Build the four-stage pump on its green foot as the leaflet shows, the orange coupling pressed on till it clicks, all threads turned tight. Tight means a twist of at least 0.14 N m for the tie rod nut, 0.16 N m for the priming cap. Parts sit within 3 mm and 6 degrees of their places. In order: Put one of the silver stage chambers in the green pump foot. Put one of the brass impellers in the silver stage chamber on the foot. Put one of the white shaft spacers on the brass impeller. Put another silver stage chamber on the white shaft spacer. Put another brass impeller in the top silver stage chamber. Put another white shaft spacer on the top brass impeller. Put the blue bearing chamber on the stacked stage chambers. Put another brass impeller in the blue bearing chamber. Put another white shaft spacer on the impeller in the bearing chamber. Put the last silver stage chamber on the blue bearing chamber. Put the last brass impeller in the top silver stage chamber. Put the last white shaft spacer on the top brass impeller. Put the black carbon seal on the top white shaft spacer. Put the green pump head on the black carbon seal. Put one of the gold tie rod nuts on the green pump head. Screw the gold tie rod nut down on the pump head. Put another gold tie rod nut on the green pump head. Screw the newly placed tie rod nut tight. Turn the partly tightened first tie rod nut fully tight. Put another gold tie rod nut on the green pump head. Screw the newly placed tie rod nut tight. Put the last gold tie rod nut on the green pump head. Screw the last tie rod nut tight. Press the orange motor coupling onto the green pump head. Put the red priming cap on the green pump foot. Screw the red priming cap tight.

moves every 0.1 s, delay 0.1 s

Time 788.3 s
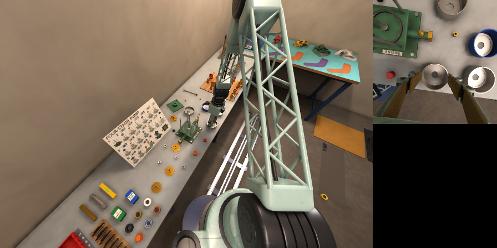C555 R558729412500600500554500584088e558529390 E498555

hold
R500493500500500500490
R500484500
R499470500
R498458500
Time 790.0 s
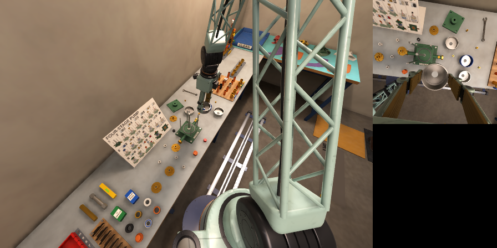C555 R529664402501600501554499584088e537474346 E498555

R455489486
R461501487
R474513492
R487519496
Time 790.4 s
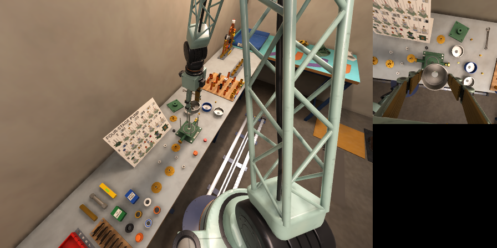C555 R512661396502600501554499584088e526473342 E498555

R495518499
R499513500
R500507500
hold
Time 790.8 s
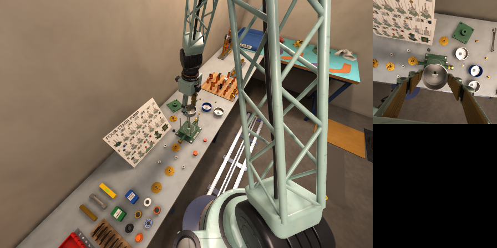C555 R509668395500600500554500584088e525477346 E498555

R500499500
hold
hold
R499503501
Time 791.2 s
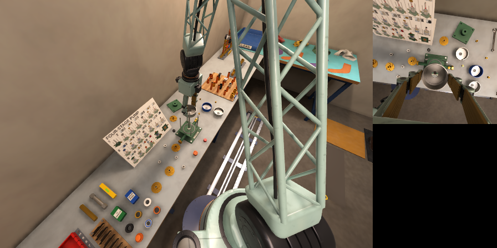C555 R509668395500600500554500584088e525477346 E498555

R499506501
R499507501
R500508501
R500512500
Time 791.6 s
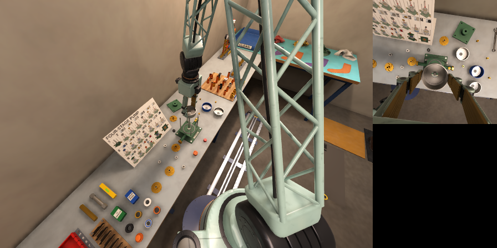C555 R509671396500600500554500584088e524479349 E498555

R500517500
R500526500
R500536500
R500543500
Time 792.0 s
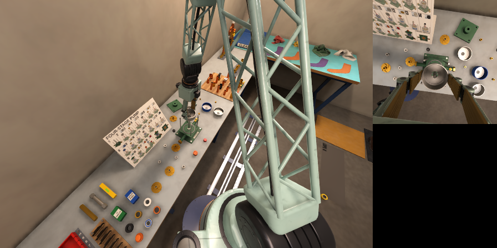C555 R509682396500600500554500584088e521487356 E498555

R500545499
R500545500
R500545500
R501542499
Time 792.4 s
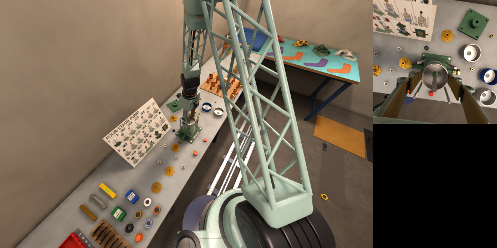C555 R509703396500600499554501584088e517504369 E498555

R501537500
R500528500
R500518500
R500510500
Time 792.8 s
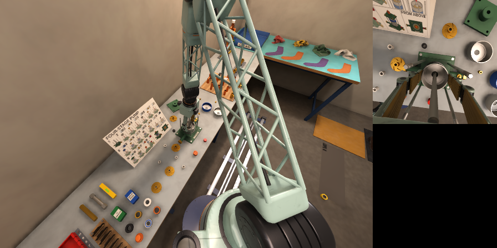C555 R509716396500600500554500584088e515515376 E498555

R500507500
R500504500
R500501500
hold
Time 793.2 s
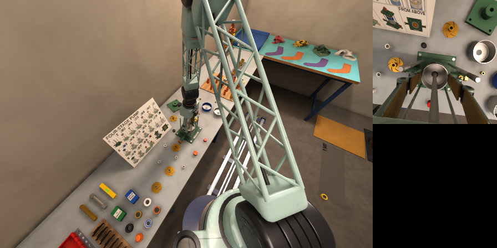C555 R509718396500600500554500584088e515517377 E498555

hold
R500499500
R500499500500500500514
hold
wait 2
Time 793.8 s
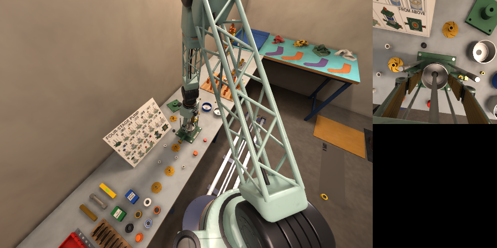C555 R509718396500600500554500584103e515517377 E498555

R500499500
R500493500
R500484500
R500470500
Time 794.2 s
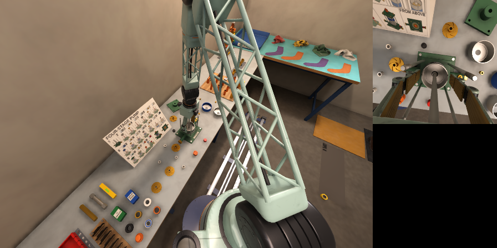C555 R509714396500600500554500584102e516514375 E498555

R500458500
R500449500
R500446499
R499448500
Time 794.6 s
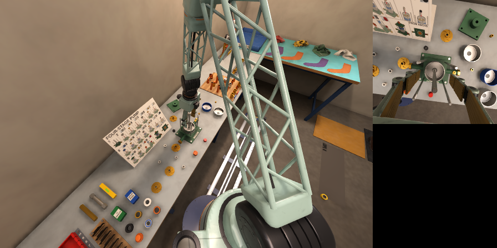C555 R509693396500600501554499584102e519496363 E498555

R497452502499500499460
R490464510499500499460
R482478519499500500460
R472496529
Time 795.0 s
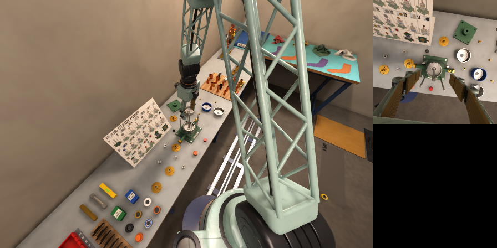C555 R505677400500600501554499584092e520485354 E498555

R465509535499499500460
R463520536500499500460
R465527535501500501472
R468534532
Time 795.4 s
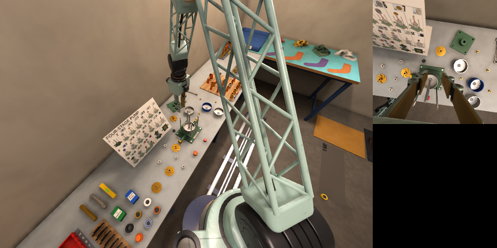C555 R490684415501600498554501584035e510497361 E498555

R470539530502500501500
R474543525
R478547521
R483550517
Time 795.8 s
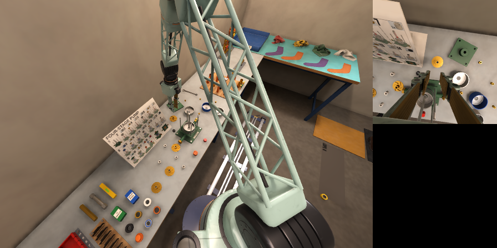C555 R478702426502600498554501584036e501516372 E498555

R488550512
R494541506
R498530502
R499519501
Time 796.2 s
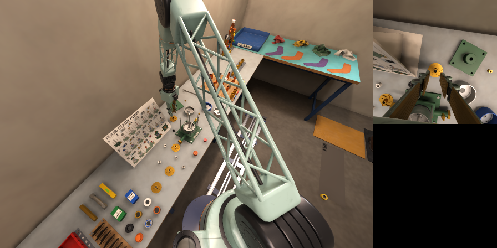C555 R475719430501600498554501584036e497532378 E498555

R500513500
R500507499
hold
R500500500
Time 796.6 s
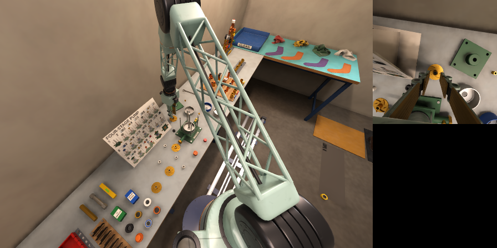C555 R475723429500600500554500584036e497534379 E498555

hold
hold
hold
R500504501
R500510501
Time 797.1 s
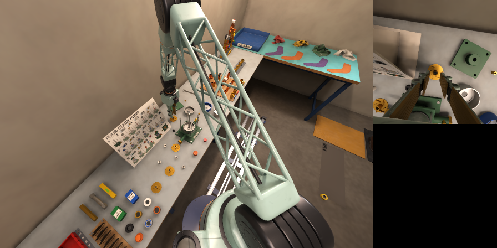C555 R475723430500600500554500584036e497534380 E498555

R500515501
R500517501
R500516501
R500512500
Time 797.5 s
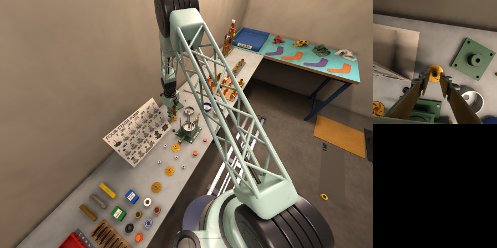C555 R475730430500600499554500584036e496540382 E498555

R500505500
hold
R500500500
R501500499500501500464
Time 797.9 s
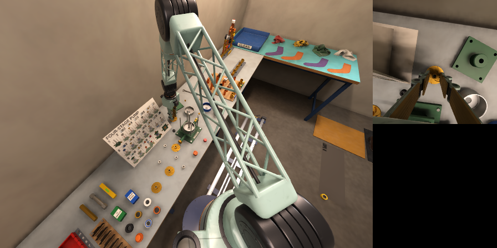C555 R475732430500600500554500584036e496542382 E498555

hold
R500500500
hold
hold
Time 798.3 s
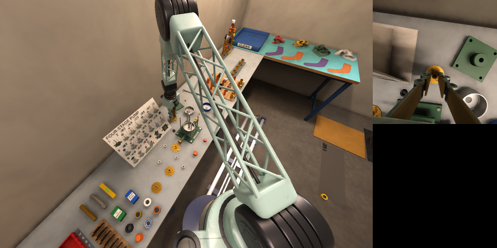C555 R475732430500600500555500584019e496541382 E498555

hold
hold
hold
R500494500
R500487500
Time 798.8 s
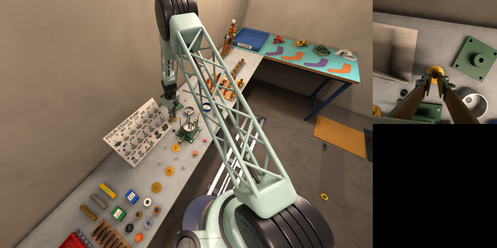C555 R475732430500600500555500584018e496541382 E498555

R501475499
R502464498
R504455495
R507452493
